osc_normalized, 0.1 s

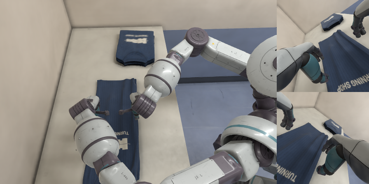R 630 273 109, 2 -1 -100, 72 -69 2, 65, tips 21 15 153, 30 100 155, 6 101 154. L 778 426 108, 1 -1 -100, -72 69 -2, 65, tips 21 -15 153, 30 -101 155, 6 -100 154. Base. Camera 240 721 1049, 39 -47 -79, -76 -65 0

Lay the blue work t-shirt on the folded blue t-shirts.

[0.000, 0.000, 0.000, 0.000, 0.000, 0.000, -0.09, 0.000, 0.000, 0.000, 0.000, 0.000, 0.000, 0.000, 0.000, 0.000, 0.000, 0.000, 0.000, 0.000, 0.000, 0.000, -0.09, 0.000, 0.000, 0.000, 0.000, 0.000, 0.000, 0.000, 0.000, 0.000, -0.019, 0.066, -0.015]
